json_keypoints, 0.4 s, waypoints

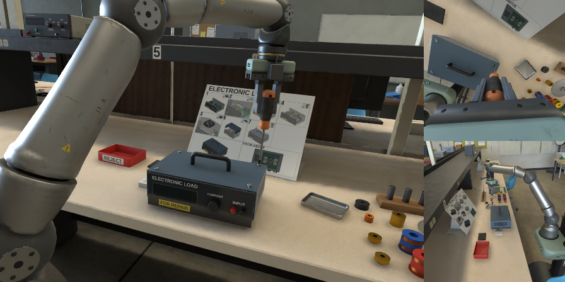R 527 -284 258, 0 0 -100, 48 -88 0, 31. Base. Camera -194 -362 388, 91 28 -30, 31 -95 6
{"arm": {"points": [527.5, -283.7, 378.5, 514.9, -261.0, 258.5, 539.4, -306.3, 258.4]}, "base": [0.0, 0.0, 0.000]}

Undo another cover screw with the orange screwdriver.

{"arm": {"points": [526.2, -281.6, 376.5, 505.8, -279.3, 256.4, 547.2, -284.2, 256.5]}, "base": [-0.1, 0.0, 0.000]}
